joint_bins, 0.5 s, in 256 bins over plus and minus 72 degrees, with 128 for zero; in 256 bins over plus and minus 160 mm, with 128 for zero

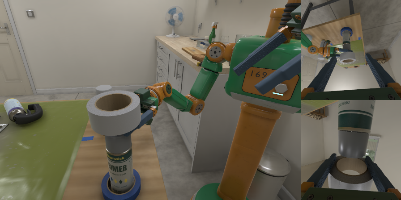R joints 13 10 18 113 35 -43 -22, 536 -259 970, 100 7 -2, -7 100 1, 80. L joints 113 28 -68 92 102 -78 16, 411 -23 1103, 39 -58 -72, 83 56 0, 80. Torso joints 714. Camera 749 9 1199, -72 -54 -45, -60 80 1

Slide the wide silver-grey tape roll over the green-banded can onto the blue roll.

124 130 128 126 133 133 125 255 128 128 128 128 128 128 128 255 128
